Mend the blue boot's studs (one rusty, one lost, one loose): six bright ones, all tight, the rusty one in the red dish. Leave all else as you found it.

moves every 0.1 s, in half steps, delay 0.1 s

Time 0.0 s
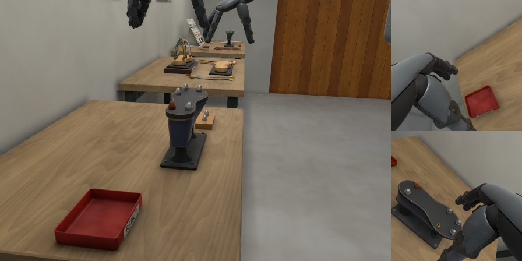C520 R521519497500600500400500500096t517487622i529606624m506607625r482607621e614417520 L487505409500600500600500500096t517513622i529394623m506393625r482393621e554464330

hold
R500504500 L500504500
R500516500e500516500 L500516500e500516500
R500530500e501530496 L500530500e500532500
R500542500e500542500 L500542500e500542500
R500552500e496554515 L500552500e500546500
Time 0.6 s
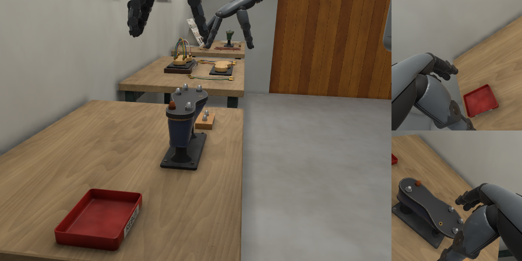C520 R521524497500600500400500500096t517487622i529606624m506607625r482607621e614421520 L487509409500600500600500500096t517513622i529394623m506393625r482393621e554467330

R500552500e496552515 L500552500e500546500
R500542500e499544504 L500542502e500542500
R500536500e502538498 L502536500e500538500
R502538500e502540498 L502538498e500540500
R500540498e500540498 L500540498e500540500
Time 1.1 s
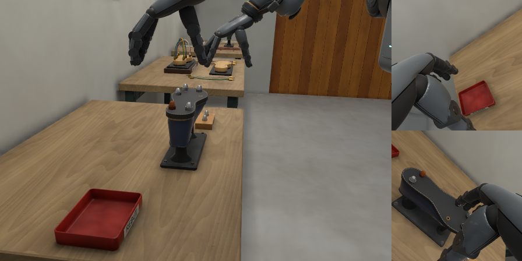C520 R521537497500600500400500500096t517487622i529606623m506607625r482607621e613434522 L487522409500600500600500500096t517513622i529394623m506393625r482393621e554479330

R500542500e500542500 L500542500e500542500
R500540502e502540498 L500540500e500542500
R500532500e504530487 L500532500e500538500
R500516500e504516481 L500518500e500526502
Re502504488
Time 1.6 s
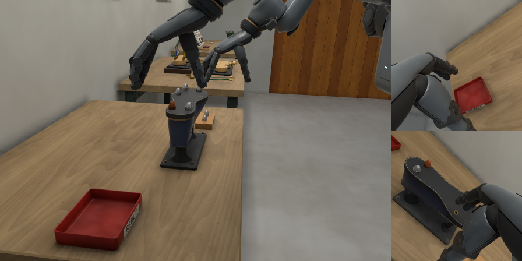C520 R521547497500600500400500500096t517487622i529606624m506607625r482607621e614444521 L487532409500600500600500500096t517513622i529394623m506393625r482393621e554490330

R502500498
hold
hold
hold
R500500500 B502500496
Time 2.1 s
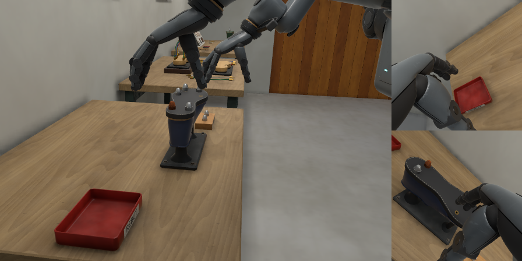C520 R521547497500600500400500500096t517487622i529606624m506607625r482607621e614445520 L487532409500600500600500500096t517513622i529394623m506393625r482393621e554491330

B508500484
L500500500 B517499467
R497504504 L497502504 B525499450
L493504509 B531498440
R497504506 B534498435
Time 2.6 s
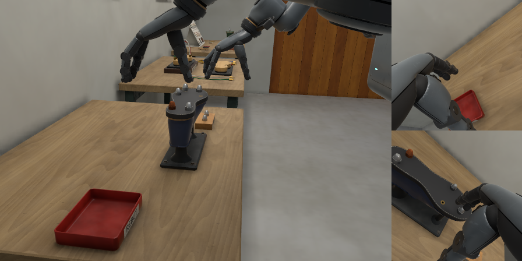C520 R522547509500600500401499511096t517487622i529606623m506607625r482607621e616445522 L479532426500600500599500489096t517513622i529394623m506393625r482393621e540491338

B535498435
L504498499 B533498439
B528499447
B521499460
L502498498 B513499476
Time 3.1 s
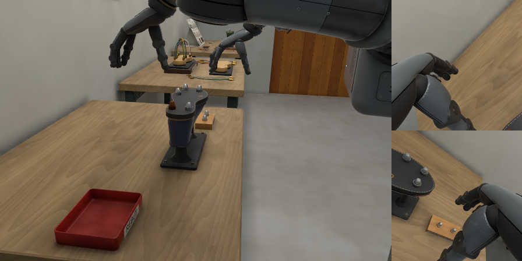C520 R528548536500600500406500533096t517487622i529606624m506607625r482607621e623445526 L466533465500600500594499467096t517513622i529394623m506393625r482393621e505491365

R501498496
R501496494 L503498492
hold
hold
hold
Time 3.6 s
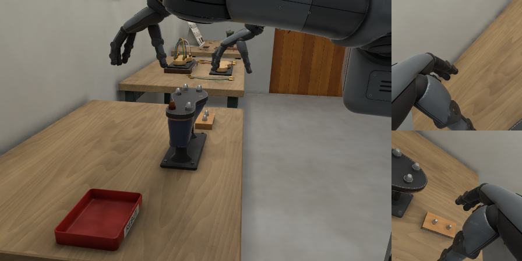C520 R529547538500600500407500536096t517487622i529606624m506607625r482607621e623445527 L466532468500600500593500464096t517513622i529394623m506393625r482393621e499491371

hold
hold
hold
hold
hold
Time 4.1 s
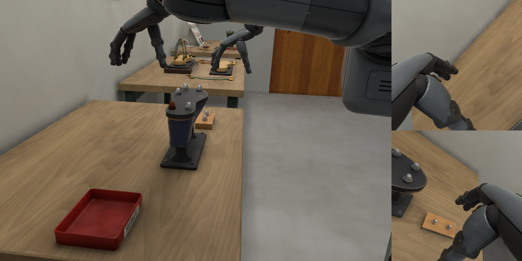C520 R529547538500600500407500536096t517487622i529606623m506607625r482607621e623445527 L465532469500600500593500464096t517513622i529394623m506393625r482393621e499492371

hold
Lr500504501
Lr502523500
Lr505557482
Lr505561457
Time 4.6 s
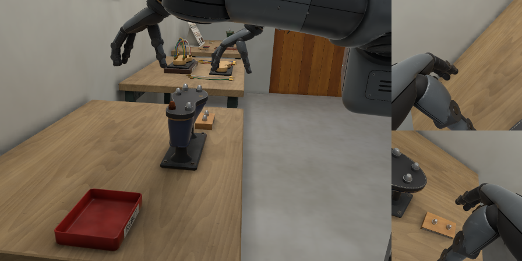C520 R529547538500600500407500536096t517487622i529606624m506607625r482607621e623445527 L465532469500600500593500464096t517513622i529394623m506393625r483407622e499492371

Lr503542450
hold
hold
Lr500501494
Lr500499495
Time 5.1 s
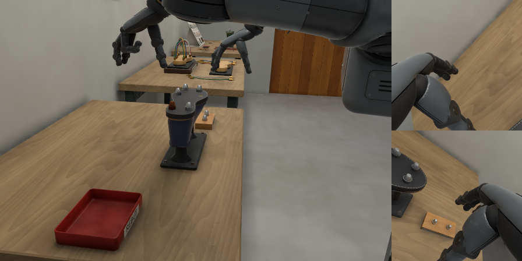C520 R529547538500600500407500536096t517487622i529606624m506607625r482607621e624445527 L465532469500600500593500464096t517513622i529394623m506393625r487461571e499492371

Rr500497501
Rr502477499
Rr505443481
Rr505439456
Rr503458450
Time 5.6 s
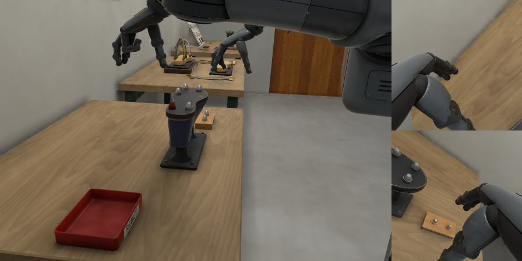C520 R529547538500600500407500536096t517487622i529606623m506607625r486566614e624445527 L465532469500600500593500464096t517513622i529394623m506393625r487460566e499492371

hold
Rr500498486
Rr500500494
R499500508t500504501i500497501m500496500r500501496 L502500500500494500500t500496501i500503501m500504500
R496500531t500509502i499491501m500491500e499506510 L506502497500474500500t500491502i499509501m500509500
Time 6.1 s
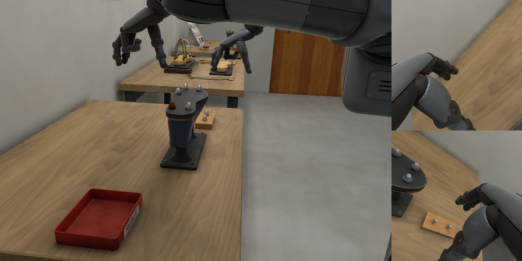C520 R529547539500600500407500536096t517487622i529606624m506607625r487540569e623445527 L465533469500600500594500465096t517513622i529394624m506393625r487460566e499492371

R493500557t500511501i499489501m500488500e498512518 L512506498500450500500t500489501i499511501m500512500
R491500584t500512501i499488500m500488500e490514519 L518508500500426500500t500488501i499512500m500512500
R488500598t500512500i499489500m500488500e482512518 L520510497500412500500t500488500i499511500m500512500
R489500586t500512500i499488500m500488500e482514518 L522512497498406500500t500488500i499512500m500512500e502480580
R492500562t500512500i499488500m500488500e493518521 L522512495498404500500t500488500i499512500m500512500e511456585
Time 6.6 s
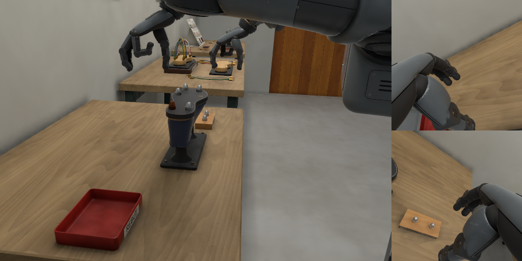C520 R526547558500600500407500536069t517504624i527589625m506590625r487540567e621447531 L470535468501600501597499524069t517496624i527411625m506410625r487460566e498490382

R496498531t500512500i499489500m500488500e500514516 L521510493498404500500t500488500i499511500m500512500e521444582
Rt500511500i499488500m500488500 L523508493498404500500t500489500i499512500m500512500e526446577
Rt500509500i499490500m500489500 L523508493500406500500t500491500i499510500m500511500e527458573
Rt500508500i499495500m500495500 L521510493500406500500t500492500i499505500m500505500e528470565
Rt500502500i500497500m500496500 L519512492500406498500t500498500i500503500m500504500e525480557
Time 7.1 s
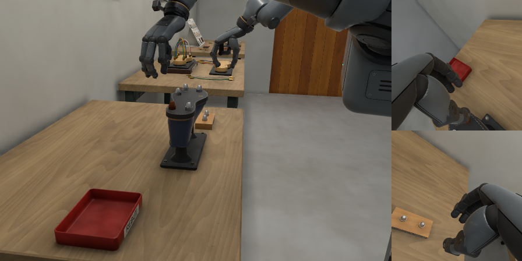C520 R526547564500600500407500536036t517519624i526572625m506572625r487540567e620450534 L476538467500600500540500592036t517481624i526428625m506428625r487460566e503477403

Rt500503500 L519512494500406498500t500497500e522486548
Rt500503499i500496499m500497499 L520514495500404500500t500497499i500504499m500503499e517494536
Rt499500500i500499500m500499500 L518516496500406500500t499500500i500501500m500501500e502514516
Rt500501500 L515518494500406498500t500499500
L513520494500410498500
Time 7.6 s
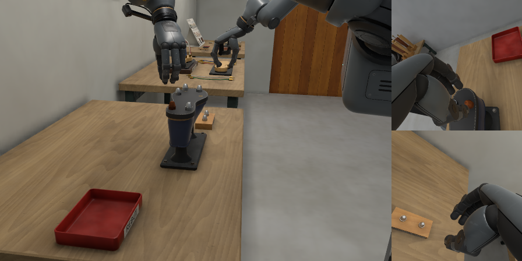C520 R526547564500600500407500536029t517523623i526569624m506569624r487540567e620450533 L481541465499600500453500588029t517477623i526431624m506431624r487460566e508475414

L511522495502424500500
L509522495502444500500
L508524497500468498500
L504524499500486500500
L500514500500496500500
